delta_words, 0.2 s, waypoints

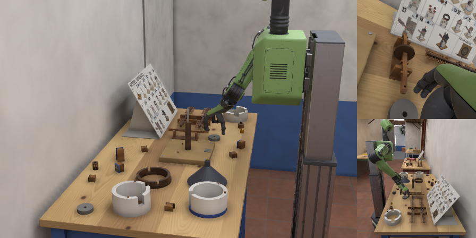R 168 801 2080, 5 100 -5, -79 7 60, 75, tips 15 2 125, 24 92 126, 6 91 125, -10 40 66. Base. Camera 1643, 0 34 94, 100 0 0

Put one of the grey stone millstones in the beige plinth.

R right 2 up 1 tipnear 1 cw 3t500500500i500501500m500501500r500500499 B500500500
